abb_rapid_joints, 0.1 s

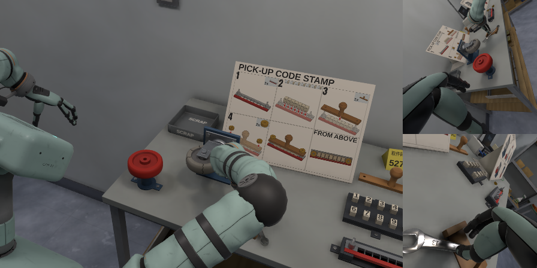R joints 134 68 -130 98 118 -99 160, 578 -362 876, 0 0 -100, 14 -99 0, 24, tips 12 21 104, 17 58 106, 3 58 105. L joints -13 130 54 107 152 -66 9, 480 200 1056, -1 0 -100, -64 76 0, 81, tips 13 10 103, 18 -89 104, 3 -90 105. Torso joints 123. Base. Camera -156 -493 1682, 74 31 -60, 41 -91 3
T_ROB_R: MoveAbsJ [134.5,68.5,-129.7,97.5,117.7,-98.8,159.9], vmax, fine, tool0;
T_ROB_R: g_MoveTo 24.3;
T_ROB_R: Set_thumb [12.2,21.1,104.5];
T_ROB_R: Set_index [17.4,58.0,105.5];
T_ROB_R: Set_middle [2.9,57.8,104.7];
T_ROB_L: MoveAbsJ [-13.5,129.8,53.9,107.1,151.6,-66.1,9.4], vmax, fine, tool0;
T_ROB_L: g_MoveTo 80.6;
T_ROB_L: Set_thumb [12.7,10.4,103.3];
T_ROB_L: Set_index [17.8,-89.1,104.2];
T_ROB_L: Set_middle [3.4,-89.6,105.2];
Set_torso [123.1];
Set_base [0.0,0.0,0.0];

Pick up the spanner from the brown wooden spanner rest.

T_ROB_R: MoveAbsJ [135.0,68.6,-129.8,97.6,118.1,-99.2,159.9], vmax, fine, tool0;
T_ROB_R: g_MoveTo 24.5;
T_ROB_R: Set_thumb [12.2,21.2,104.5];
T_ROB_R: Set_index [17.2,58.4,104.9];
T_ROB_R: Set_middle [2.9,57.9,104.7];
T_ROB_L: Set_thumb [12.7,10.3,103.3];
T_ROB_L: Set_index [17.8,-89.0,104.3];
Set_base [0.1,0.0,0.0];
